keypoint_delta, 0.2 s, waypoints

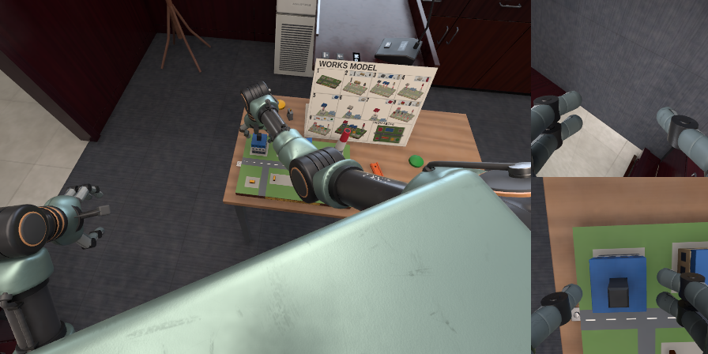R -22 727 550, 2 99 16, 99 0 -12, 65, tips 0 -42 145, 12 41 147, -12 41 146. L -387 525 180, -17 89 42, 19 45 -87, 66, tips 0 42 145, 12 -41 147, -12 -41 147. Base. Camera 830, 0 89 46, 100 0 0

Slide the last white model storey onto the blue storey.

R519489486491501482501499507t500499500i500501500m500501500 L500500500501502496500498503t500501500i500499500m500500500 B500500500
